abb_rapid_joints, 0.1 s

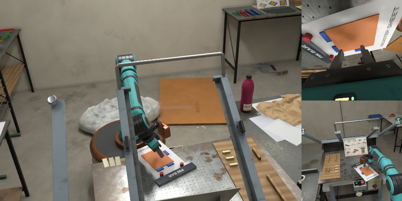R joints 32 20 83 24 87 -115, 751 -329 53, 9 41 -91, -98 19 -1, 51. Base. Camera 1735 -1172 1090, -67 55 -49, 66 75 -6
MoveAbsJ [32.2,19.7,82.9,23.5,86.6,-114.9], vmax, fine, tool0;
g_MoveTo 51.4;
Set_base [0.0,0.0,0.0];

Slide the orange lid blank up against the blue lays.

MoveAbsJ [32.5,16.2,83.1,24.6,86.3,-106.2], vmax, fine, tool0;
g_MoveTo 55.5;
